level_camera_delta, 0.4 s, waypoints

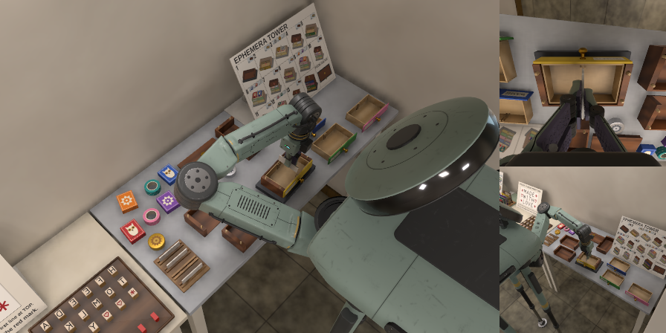R 125 1106 836, -9 99 6, -63 -1 -78, 2. Base. Camera 2005, 0 81 59, 100 0 0

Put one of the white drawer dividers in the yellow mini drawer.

R499504500500500500498 B500500500
